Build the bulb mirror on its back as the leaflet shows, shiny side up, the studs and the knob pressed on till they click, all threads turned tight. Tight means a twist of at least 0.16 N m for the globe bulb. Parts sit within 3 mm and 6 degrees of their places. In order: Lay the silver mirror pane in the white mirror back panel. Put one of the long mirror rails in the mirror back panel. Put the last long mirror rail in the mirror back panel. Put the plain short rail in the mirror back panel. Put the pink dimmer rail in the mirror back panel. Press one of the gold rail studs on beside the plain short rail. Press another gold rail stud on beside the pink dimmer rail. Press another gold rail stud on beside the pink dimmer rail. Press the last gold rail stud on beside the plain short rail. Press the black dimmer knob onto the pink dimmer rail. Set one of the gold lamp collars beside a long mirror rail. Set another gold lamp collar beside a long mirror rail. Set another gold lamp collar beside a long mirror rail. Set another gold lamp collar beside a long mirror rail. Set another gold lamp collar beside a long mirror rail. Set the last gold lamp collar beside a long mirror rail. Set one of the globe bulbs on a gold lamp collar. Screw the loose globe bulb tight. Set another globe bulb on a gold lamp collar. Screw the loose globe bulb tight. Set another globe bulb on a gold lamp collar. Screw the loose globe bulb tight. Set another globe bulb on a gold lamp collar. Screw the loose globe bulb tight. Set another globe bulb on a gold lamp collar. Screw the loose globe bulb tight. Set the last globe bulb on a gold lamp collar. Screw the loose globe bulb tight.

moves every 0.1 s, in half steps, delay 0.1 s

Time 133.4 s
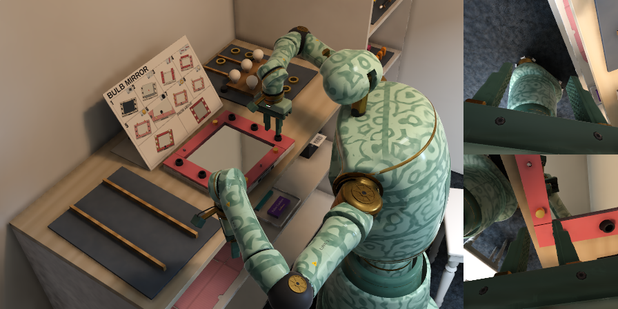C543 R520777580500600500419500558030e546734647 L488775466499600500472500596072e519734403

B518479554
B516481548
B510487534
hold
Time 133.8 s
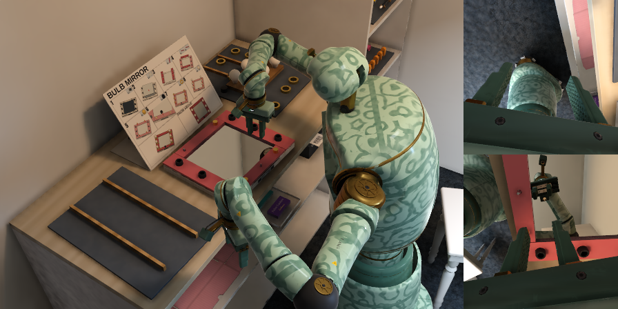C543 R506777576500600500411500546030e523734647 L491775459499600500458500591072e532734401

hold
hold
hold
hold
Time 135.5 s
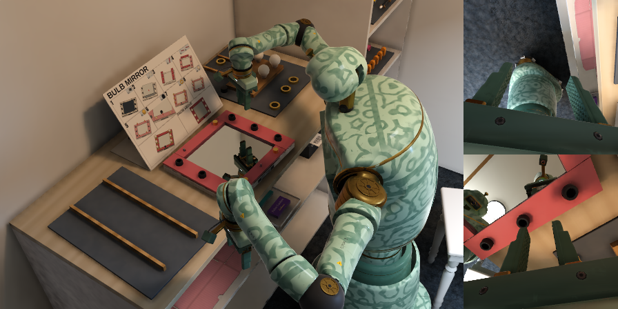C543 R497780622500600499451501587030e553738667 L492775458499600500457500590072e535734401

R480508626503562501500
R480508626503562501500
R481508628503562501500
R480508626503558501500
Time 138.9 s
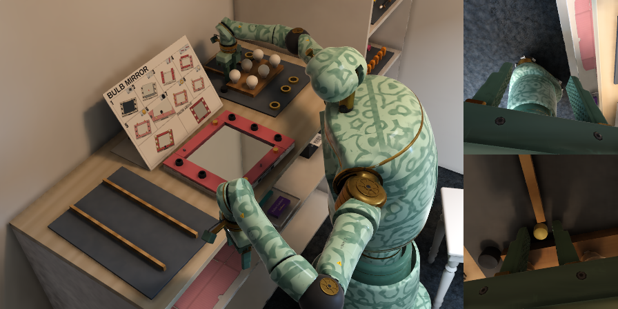C543 R484806700500600500556500583030e548746665 L492775458499600500457500590072e534734401

hold
R502498499501500502470
hold
hold
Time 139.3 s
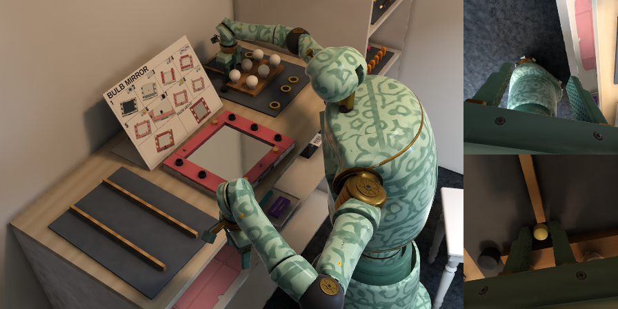C543 R484806699500600500556500583017e548746665 L492775458499600500457500590072e534734401

hold
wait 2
R500496500
R500482500
R500464500
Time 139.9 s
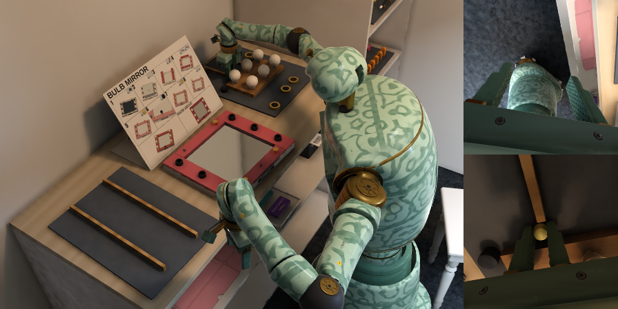C543 R484805699500600500556500583017e548746666 L492775458499600500457500590072e534734401

R502442499
R502428496
R502422485
R503428467499500498500
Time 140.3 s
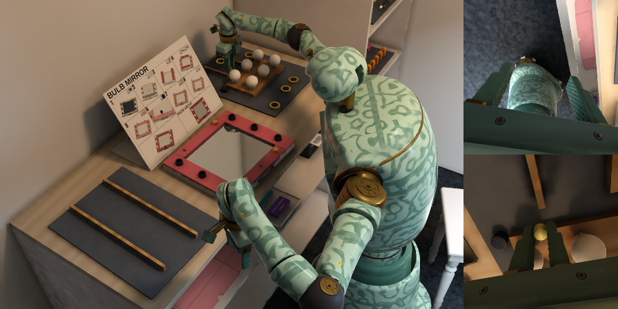C543 R484792699499600501556500583017e549742666 L492775458499600500457500590072e534734401

R506450435
R507476403
R510496385
R510506378
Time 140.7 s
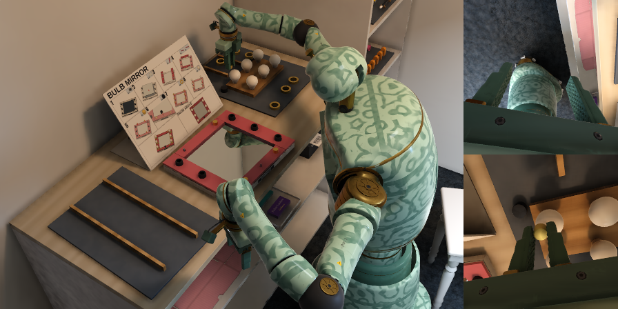C543 R485784683499600501556499583017e555740668 L492775458499600500457500590072e534734401

R508510377
R503510377
R495510376
R486510376
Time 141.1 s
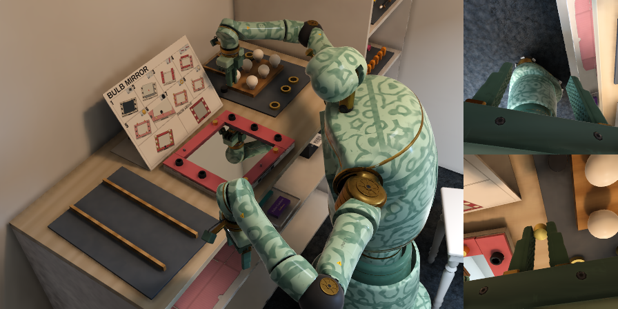C543 R487786658499600501556500583017e559741668 L492775458499600500457500590072e534734401

R474512379499500498500
R463512381e428502477
R452512386
R443510391
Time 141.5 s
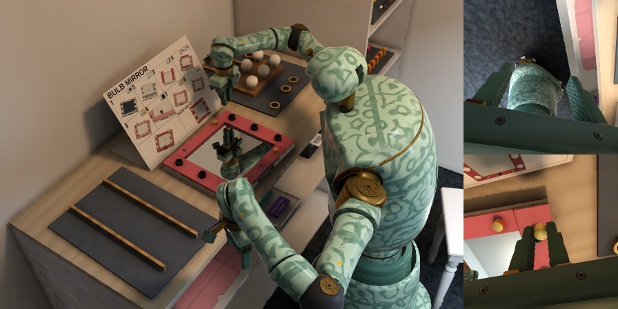C543 R480788632500600501556499583017e547742665 L492775458499600500457500590072e534734401

R433510398
R425510403
R421510405
R421510408
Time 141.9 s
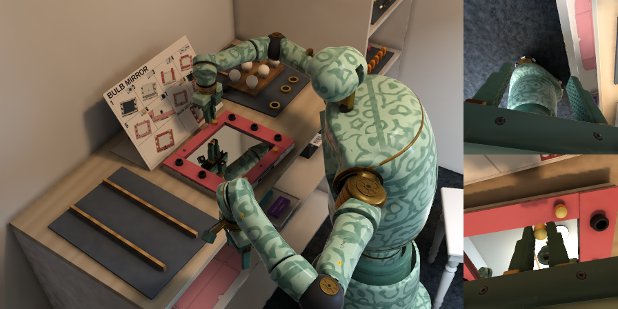C543 R466790611500600501556499583017e527743654 L492775458499600500457500590072e534734401

R428510420
R437508431
R453506447
R469504465
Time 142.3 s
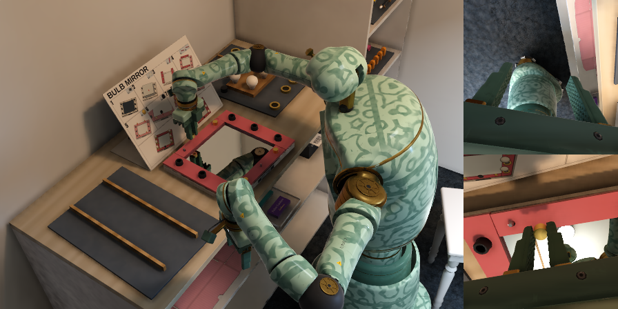C543 R452792594500600501556499583017e512744637 L492775458499600500457500590072e534734401

R480502480
R488500489
R496500493
hold
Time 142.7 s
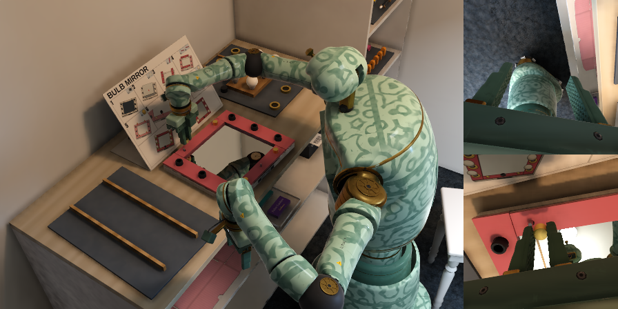C543 R447792590499600501556500583017e507744631 L492775458499600500457500590072e534734401

hold
R501498502
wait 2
R492504491499500498500
R487512482
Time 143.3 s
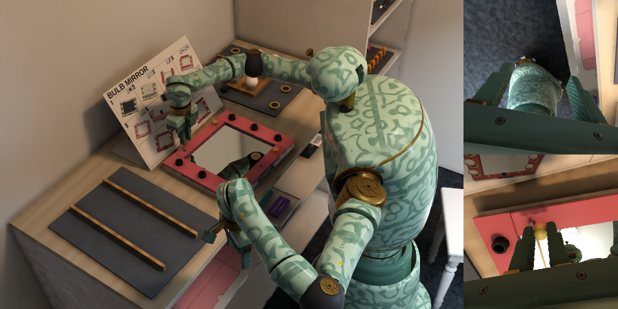C543 R447792590499600500556500583017e507744631 L492775458499600500457500590072e535734401

R490520485
R497522495500500500500
R500520500
R500518500
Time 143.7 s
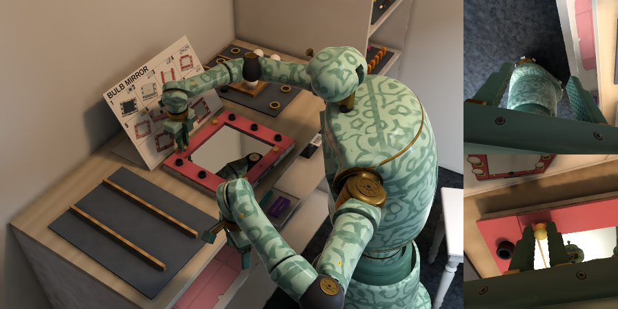C543 R445797588501600500556500583017e506746628 L492775458499600500457500590072e534734401

R500516500
R501518502
R501514502
R501520502
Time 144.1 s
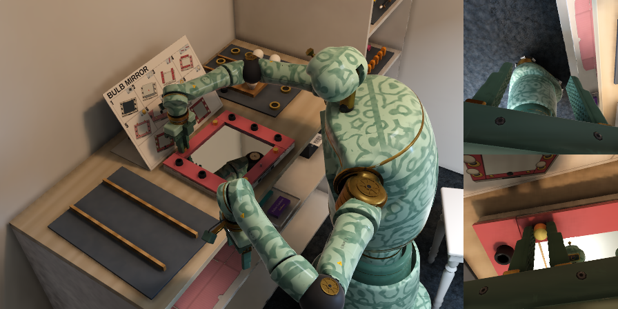C543 R445799587500600500556500583017e506748627 L492775458499600500457500590072e535734401

hold
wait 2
R501514502
R501510502
R501506502
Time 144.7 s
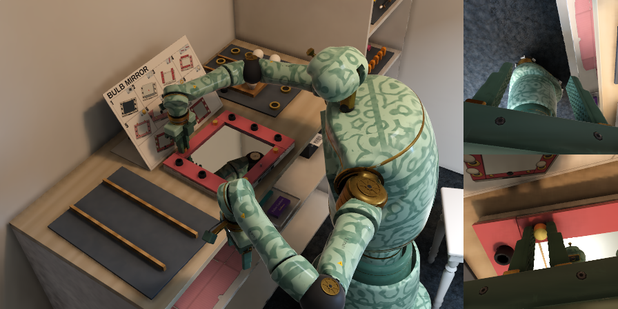C543 R445799587500600500556500583017e506748627 L492775458499600500457500590072e534734401

R501502502
R501498502
R501494502
hold
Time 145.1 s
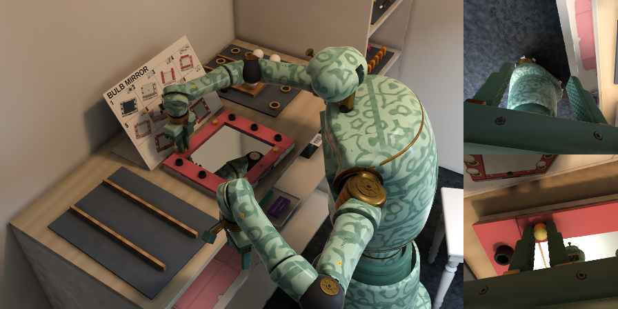C543 R445799587500600500556500583017e506748628 L492775458499600500457500590072e534734401

hold
hold
R503498501
hold
hold
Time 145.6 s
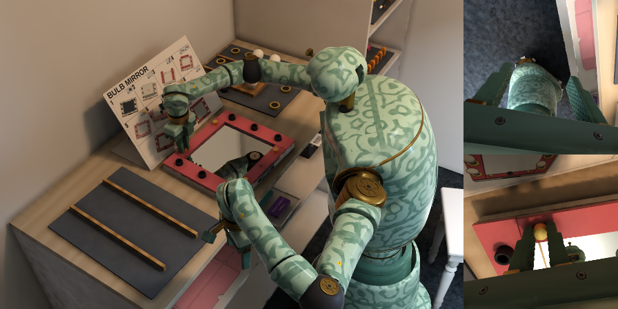C543 R445799587500600500556500583017e506748628 L492775458499600500457500590072e535734401

hold
R502498499500500500500
hold
hold
hold
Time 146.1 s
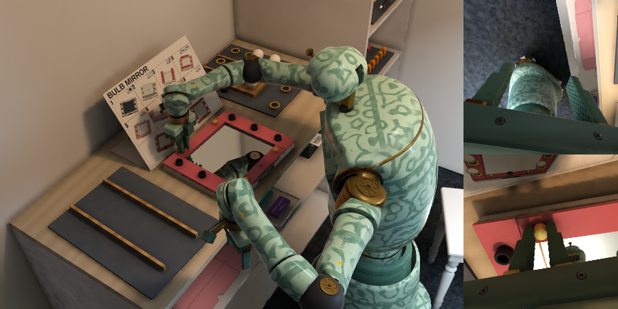C543 R445799587500600499556501583017e506748628 L492775458499600500457500590072e534734401

R501498502500500500513
R501496502502500499500
R501494502501500497500
hold
hold
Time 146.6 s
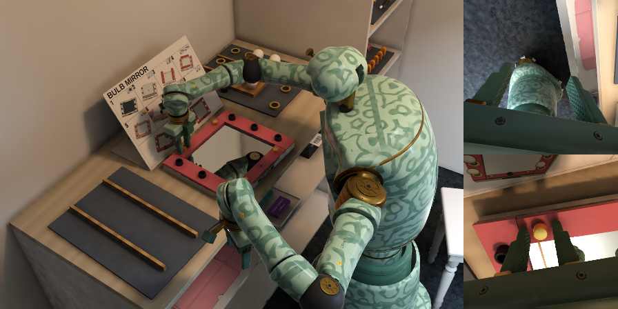C543 R445799587500600500556500583030e506747628 L492775458499600500457500590072e535734401

hold
R501494502
R502478503
R510466515500504500500
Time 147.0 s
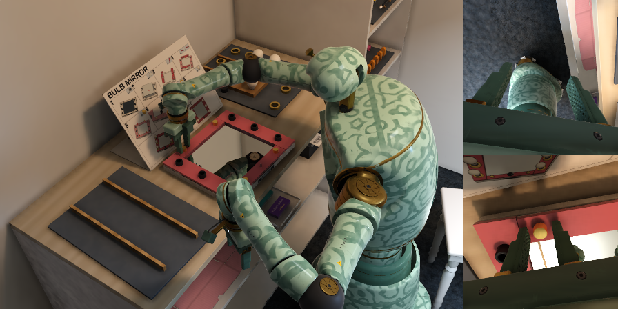C543 R445798588501600500556500583030e506747628 L492775458499600500457500590072e534734401

R527466547500514500500
R544474581500526500500
R555482602500540500500
R561486613502550499500
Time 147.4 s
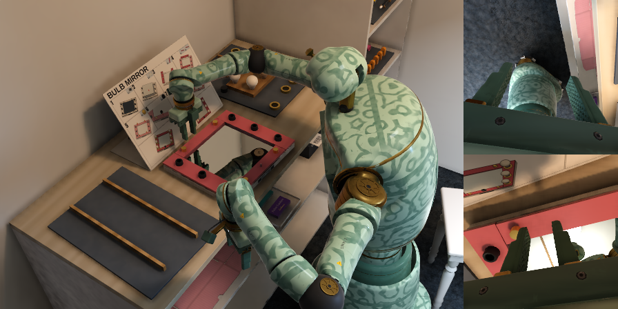C543 R452792600500600499567500574030e511744636 L492775458499600500457500590072e535734401

R564488613501556497500
R565488615501560497500
R565490615501564497500
R565490615502566499500
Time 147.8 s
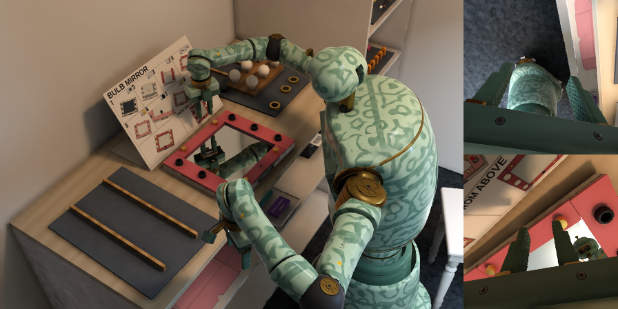C543 R465789624500600499591500541030e527744654 L492775458499600500457500590072e535734401

R565490615502568499500
R564488616501568497500
R562488617501566497500
R559488616502562499500
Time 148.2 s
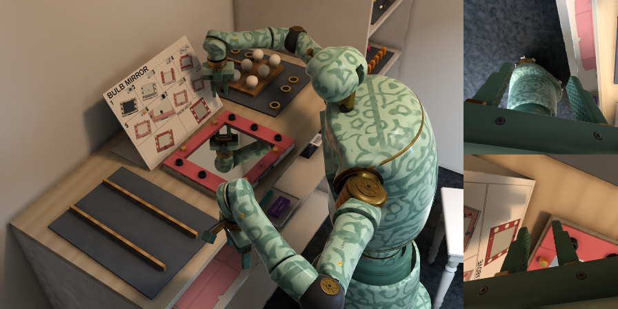C543 R478787648500600499600500492030e545744664 L492775458499600500457500590072e535734401

R551488619502558499500
R533490616500554500500
R490496596500544500500
R455506571502532499500
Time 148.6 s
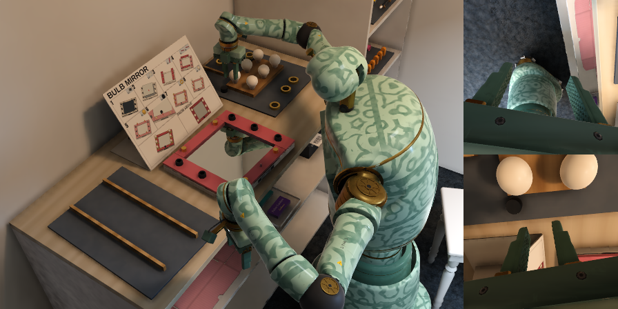C543 R486785673500600499588500452030e557743668 L492775458499600500457500590072e535734401

R455526538502518499500
R475540513502508499500
R493534504
R497520499
